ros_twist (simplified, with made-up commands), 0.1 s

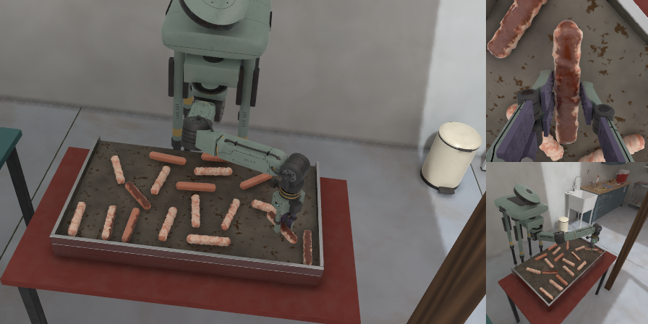R 744 301 78, 0 0 -100, 64 -77 0, 28. Base. Camera 1789 153 1284, -74 0 -68, -8 99 9

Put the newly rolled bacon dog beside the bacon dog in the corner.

twist: {linear: {x: 0.001, y: 0.030, z: -0.001}, angular: {x: 0.01, y: 0.02, z: -0.69}}
gripper: {position: 0.026}
cmd_vel: {linear: {x: 0.000, y: 0.000}, angular: {z: 0.00}}
